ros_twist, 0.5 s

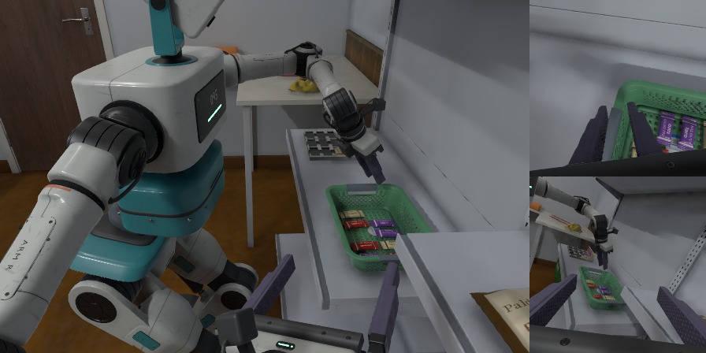R 399 -338 251, 30 95 -7, 92 -27 27, 128. L 522 198 102, 45 30 -84, 54 -84 -1, 32. Base. Camera 364 -694 589, -14 86 -50, 99 16 -1

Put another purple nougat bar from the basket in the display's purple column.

right_twist: {linear: {x: 0.000, y: 0.000, z: 0.000}, angular: {x: 0.00, y: 0.00, z: 0.00}}
right_gripper: {position: 0.128}
left_twist: {linear: {x: 0.051, y: -0.186, z: -0.023}, angular: {x: 0.01, y: -0.02, z: -0.69}}
left_gripper: {position: 0.032}
cmd_vel: {linear: {x: 0.000, y: 0.000}, angular: {z: 0.000}}
